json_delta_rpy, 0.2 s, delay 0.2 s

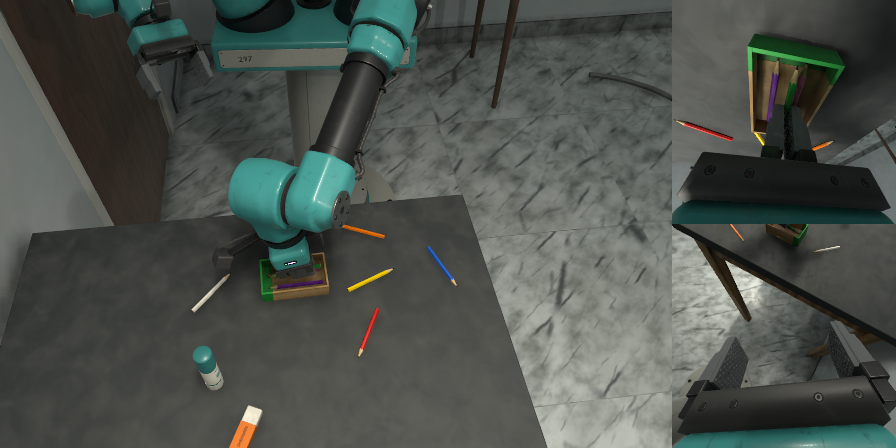R 451 -233 950, 69 42 -59, 64 -74 22, 94. L 772 -19 835, -2 19 -98, -99 -11 0, 6. Camera 1254 27 1564, -61 1 -79, 2 100 -1

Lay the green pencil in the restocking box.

{"left": {"position": {"x": 0.0, "y": 0.1, "z": -1.8}, "grip": 0.01}}
